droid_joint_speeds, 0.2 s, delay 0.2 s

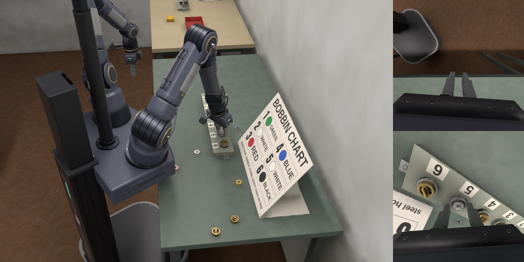R joints -27 55 -21 111 -30 7 34, 468 -101 51, 25 4 -97, -16 99 0, 36. L joints 43 12 10 121 -30 40 -46, 311 399 162, 0 0 -100, 58 82 0, 15. Torso joints 580. Base. Camera -406 -1085 1155, 45 61 -65, 80 -59 0

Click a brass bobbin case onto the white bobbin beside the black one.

[0.06, -0.29, -0.25, 0.40, 0.14, -0.06, 0.16, 0.80, 0.00, 0.00, 0.00, 0.00, 0.00, 0.00, 0.00, 0.86, 0.000, 0.000, 0.000, 0.00]
